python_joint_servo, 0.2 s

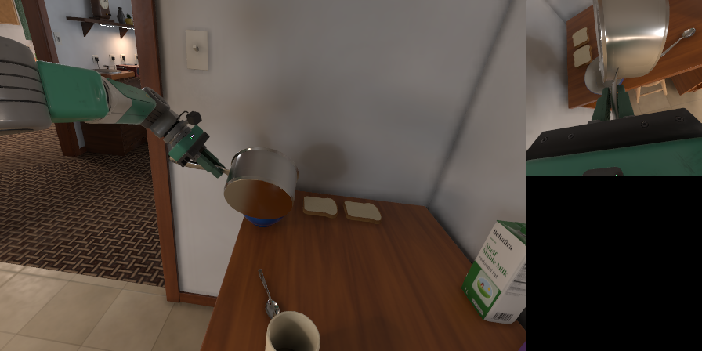R joints 19 108 -99 118 53 -80 -64, 500 274 177, 74 7 -66, -6 -98 -18, 13. Torso joints 306. Base. Camera 672 -345 477, -8 90 -43, 99 12 7
arm.servo_j([0.337, 1.879, -1.722, 2.068, 0.917, -1.398, -1.117])
arm.gripper.move(0.013)
torso.move(0.306)
base.move(0.000, 0.000, 0.000)

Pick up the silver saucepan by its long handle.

arm.servo_j([0.269, 1.902, -1.757, 2.033, 0.927, -1.457, -1.150])
arm.gripper.move(0.000)
